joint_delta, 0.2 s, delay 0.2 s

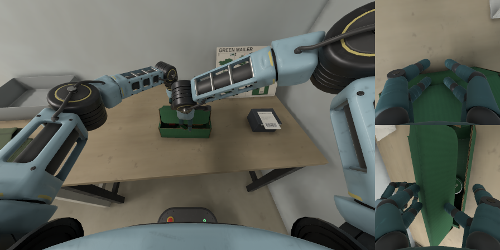R joints 121 7 -123 101 -97 59 99, 513 4 149, 50 -2 -87, -87 5 -50, 89, tips 19 -37 131, 19 68 131, -19 19 128, -19 -37 131. L joints 90 9 -104 50 -81 58 -56, 658 36 95, 28 -23 -93, -12 -97 20, 23, tips 19 20 131, 19 -20 131, -19 -19 131, -19 20 131. Torso joints 671. Base. Head 0 52. Camera 129 0 564, 61 0 -79, 0 -100 0

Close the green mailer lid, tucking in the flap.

R496500501496506501494499t500501500i500500500m500500501r500500500 L500498501497501502497501t500500499i500500500m500501500r500500501 B500500500
